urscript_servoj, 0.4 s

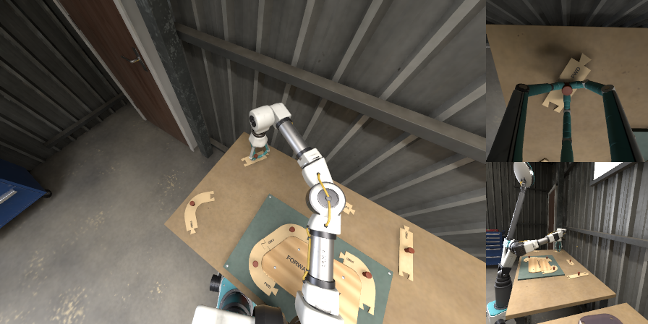R joints 122 7 -100 43 -74 95 -1, 752 18 871, 0 0 -100, -81 -59 0, 11, tips 0 -13 198, 11 6 198, -9 5 198. Torso joints 145. Base. Camera 302 8 1634, 47 8 -88, 17 -99 0
servoj([2.1323, 0.1190, -1.7538, 0.7560, -1.2833, 1.6577, -0.0094])
rq_move(239)
set_thumb([0.000, -0.013, 0.198])
set_index([0.011, 0.006, 0.198])
set_middle([-0.009, 0.005, 0.198])
set_torso([0.145])
set_base([0.000, 0.000, 0.0000])

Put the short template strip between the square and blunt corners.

servoj([2.1339, 0.1231, -1.7532, 0.7617, -1.2832, 1.6582, -0.0077])
rq_move(255)
set_thumb([0.000, -0.003, 0.194])
set_index([-0.002, -0.001, 0.192])
set_middle([0.004, -0.003, 0.193])
set_base([0.000, 0.000, -0.0001])
